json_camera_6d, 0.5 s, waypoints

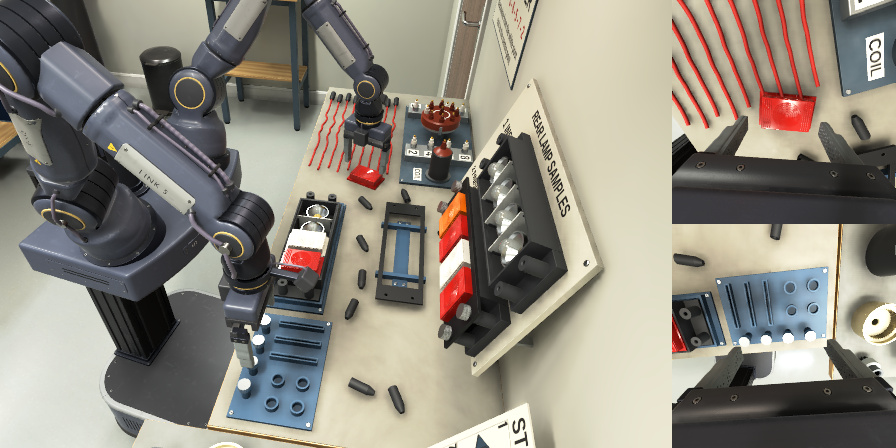R -125 167 765, -2 74 67, -16 66 -73, 110. L 77 -161 1248, -2 74 67, 86 36 -37, 92. Base. Camera 773, 2 -74 -67
{"right": {"position": [-0.125, 0.167, 0.765], "rotation": [0.987, 0.118, -0.105, -0.157, 0.663, -0.732], "gripper": 0.110}, "left": {"position": [0.077, -0.161, 1.248], "rotation": [0.513, -0.570, 0.642, 0.858, 0.359, -0.367], "gripper": 0.092}, "base": [0.000, 0.000, 0.000]}

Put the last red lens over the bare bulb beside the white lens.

{"right": {"position": [-0.126, 0.167, 0.765], "rotation": [0.987, 0.118, -0.105, -0.157, 0.662, -0.732], "gripper": 0.110}, "left": {"position": [0.081, -0.135, 1.274], "rotation": [0.521, -0.563, 0.641, 0.853, 0.359, -0.378], "gripper": 0.092}, "base": [0.000, 0.000, 0.000]}
